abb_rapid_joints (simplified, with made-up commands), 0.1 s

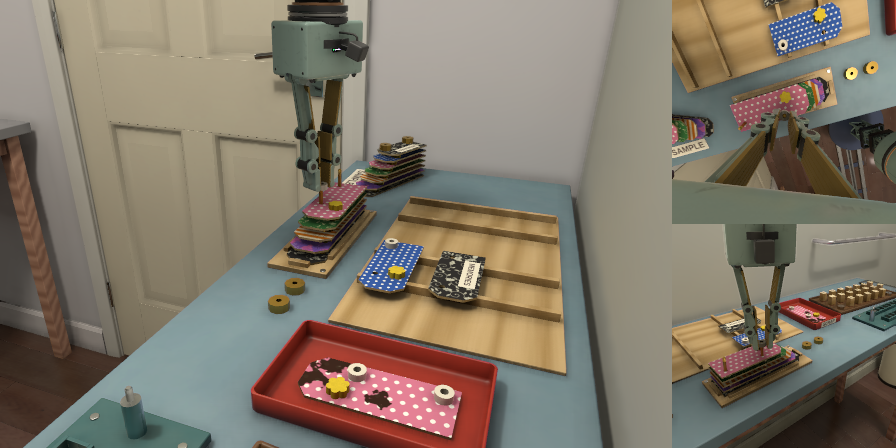R joints -49 32 109 0 39 -106, 494 542 1028, 0 0 -100, -41 -91 0, 18. Torso joints 145. Camera 808 -215 1302, -32 86 -41, 94 35 1
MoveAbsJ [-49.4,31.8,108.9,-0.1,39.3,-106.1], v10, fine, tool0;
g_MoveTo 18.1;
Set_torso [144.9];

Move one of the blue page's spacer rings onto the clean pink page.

MoveAbsJ [-49.4,32.7,109.4,-0.1,37.9,-106.1], v80, fine, tool0;
g_MoveTo 15.4;
